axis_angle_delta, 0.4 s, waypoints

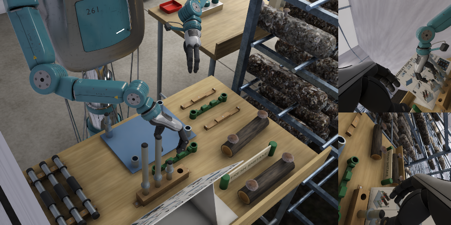R 562 -52 169, 30 -22 -93, 60 80 0, 42, tips 15 18 124, 24 75 125, 7 75 126. L 410 161 305, 44 -31 -84, -72 43 -54, 36, tips 15 -21 124, 24 -72 125, 6 -72 125. Base. Camera 1116 -538 1066, -54 46 -70, 62 78 3

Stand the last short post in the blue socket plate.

right position: 0.0 0.0 0.0; rotation: 0.75 0.47 -0.46 0.1; gripper: 4.3; thumb: 0.0 -0.1 0.0; index: 0.0 0.0 0.0; middle: 0.0 0.0 0.0
left position: 0.4 1.1 0.3; rotation: 0.71 -0.13 0.70 2.5; gripper: 3.6; thumb: 0.0 0.1 0.0; index: 0.0 0.0 0.0
base: 0.0 0.0 0.0
